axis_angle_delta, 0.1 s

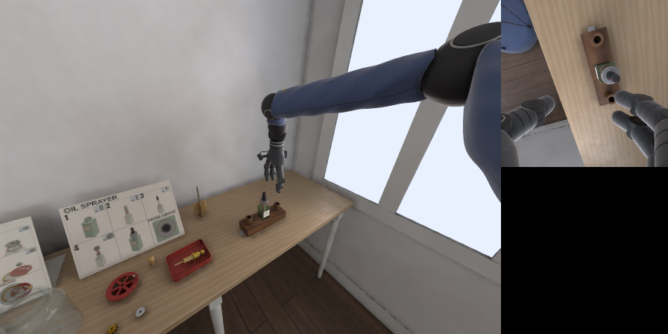R 819 130 304, 1 0 -100, 85 53 1, 80, tips 0 -52 176, 15 50 178, -15 50 178. Base. Camera 145 25 716, 85 28 -44, 31 -95 0

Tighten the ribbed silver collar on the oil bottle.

position: -0.1 -0.1 0.1; rotation: -0.57 0.82 -0.05 0.5; gripper: 8.0; thumb: 0.0 0.0 0.0; index: 0.0 0.0 0.0; middle: 0.0 0.0 0.0
